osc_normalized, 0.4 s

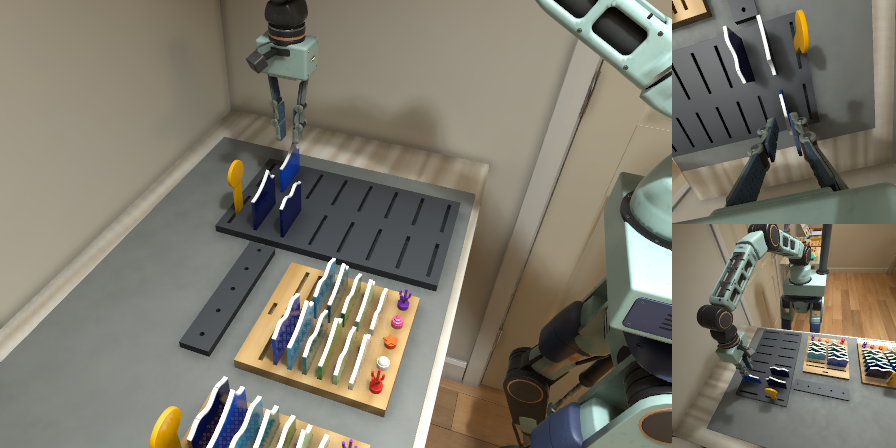R 678 -116 150, 0 0 -100, 100 1 0, 22. Base. Camera 308 710 688, 23 -72 -65, -94 -34 4

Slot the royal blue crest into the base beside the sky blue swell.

[0.009, -0.028, -0.098, -0.005, 0.004, 0.002, 0.68, 0.000, 0.000, 0.000]
